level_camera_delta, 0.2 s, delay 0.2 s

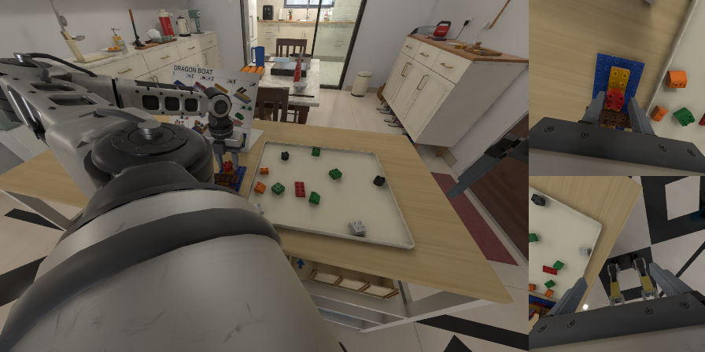R 307 190 113, 0 100 0, 47 0 -88, 110. L -121 387 448, 0 100 1, 98 0 -17, 41. Base. Head 62 44. Camera 453, 0 70 71, 100 0 0

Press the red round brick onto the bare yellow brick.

R500500500 L574471473499532500500 B500500500 E499500
